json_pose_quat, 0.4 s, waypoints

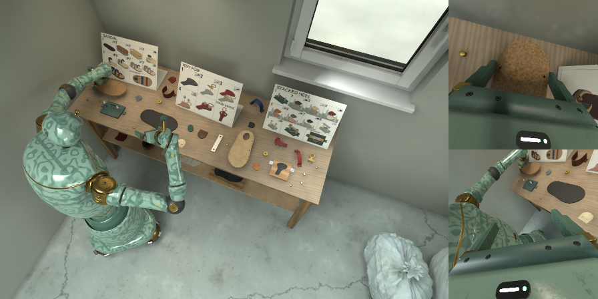R 412 -159 404, -2 85 -52, 88 -23 -41, 110. L 509 643 42, -23 53 -82, 93 37 -2, 105. Base. Camera 128 -951 1589, 34 34 -88, 69 -72 -1
{"right": {"position": [0.412, -0.159, 0.404], "rotation": [0.424, -0.747, -0.453, -0.241], "gripper": 0.110}, "left": {"position": [0.509, 0.643, 0.042], "rotation": [0.255, -0.536, -0.788, -0.163], "gripper": 0.105}, "base": [0.000, 0.000, 0.000]}

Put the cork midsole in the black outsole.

{"right": {"position": [0.411, -0.159, 0.404]}, "left": {"position": [0.497, 0.614, 0.150], "rotation": [0.254, -0.535, -0.789, -0.163], "gripper": 0.095}, "base": [0.000, -0.001, 0.001]}
